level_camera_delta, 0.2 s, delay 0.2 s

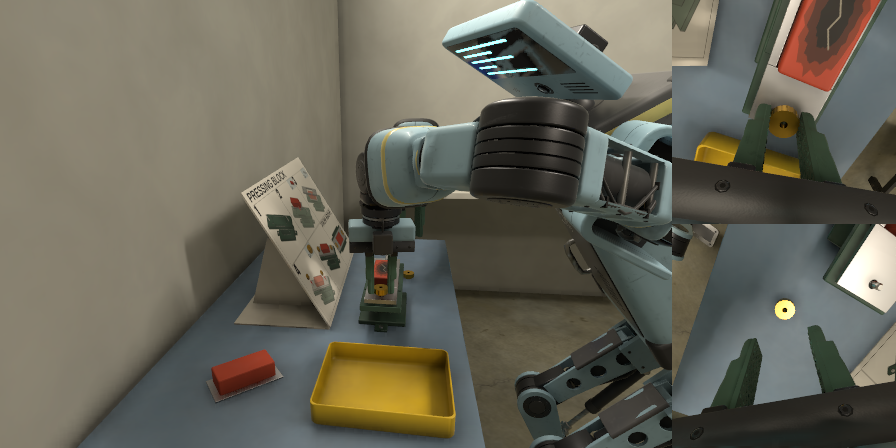R 160 316 920, 0 100 0, -85 0 -52, 42. L 70 336 691, 0 100 0, 100 0 -2, 24. Base. Camera 1229, -1 30 95, 100 3 0

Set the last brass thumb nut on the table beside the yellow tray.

R500500500 L501498498500400500488 B500500500
